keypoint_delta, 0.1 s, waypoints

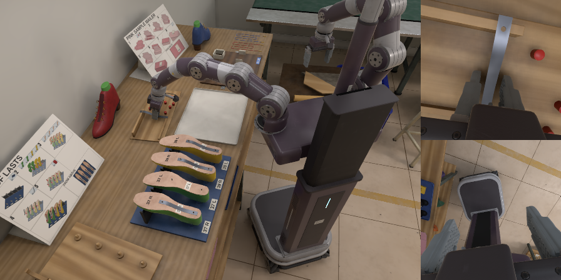R 454 836 1206, 0 100 0, 97 0 25, 94. L -326 1068 1130, -25 97 3, 16 1 99, 28. Base. Camera 1946, -3 75 66, 100 4 0

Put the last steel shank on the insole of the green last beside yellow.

R500500500500500500500500500 L500500500495498474503499530
